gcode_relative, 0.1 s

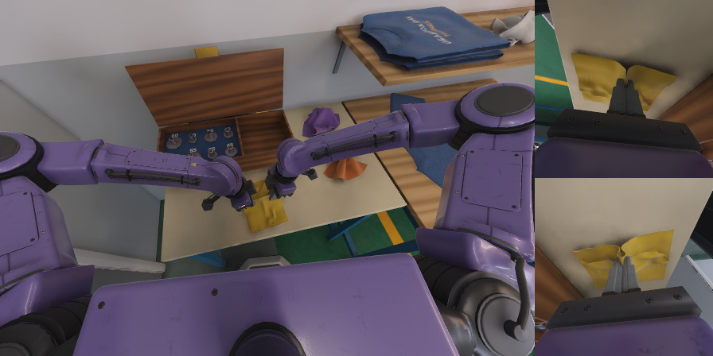R 367 -50 43, -5 24 -97, -98 -22 0, 4. L 351 28 43, 6 -24 -97, 98 21 0, 5. Base. Head -6 60. Camera 116 -7 607, 50 -5 -87, -10 -100 0

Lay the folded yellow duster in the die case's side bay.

T1 G91 G1 X0.6 Y-0.3 Z9.8 A0.0 B0.0 C0.0 S5.8
T2 G91 G1 X0.8 Y-0.1 Z10.4 A0.0 B0.0 C0.0 S6.0
